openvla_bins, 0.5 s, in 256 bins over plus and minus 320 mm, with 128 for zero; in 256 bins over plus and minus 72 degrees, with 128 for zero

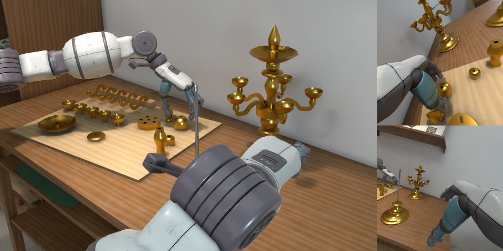R 105 108 675, 5 56 83, 64 -66 40, 119, tips 21 -14 152, 30 130 154, 6 130 155. L -29 -43 1499, 5 91 42, -94 -9 32, 66, tips 21 -15 153, 34 -101 155, 9 -101 154. Base. Camera 664, -3 -91 -42

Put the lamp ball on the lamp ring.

128 128 128 128 128 128 255 128 128 128 128 128 128 128 128 128 129 135 130 128 128 128 130 128 125 128 128 129 128 128 129 128 128 128 128
